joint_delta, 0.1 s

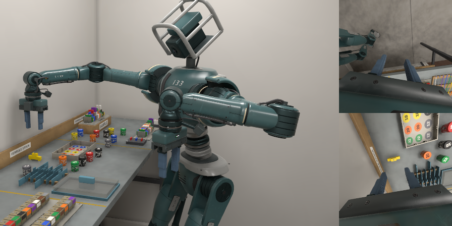R joints 99 44 -105 58 -79 85 -34, 582 -375 1041, 1 2 -100, -73 68 1, 50. L joints 127 87 -117 125 -82 98 -26, 327 371 1080, -1 0 -100, 90 43 -1, 50. Torso joints 457. Base. Camera 787 1149 1457, -49 -84 -23, -87 49 4

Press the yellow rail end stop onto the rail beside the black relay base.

R459503497503491458500500 B500500500
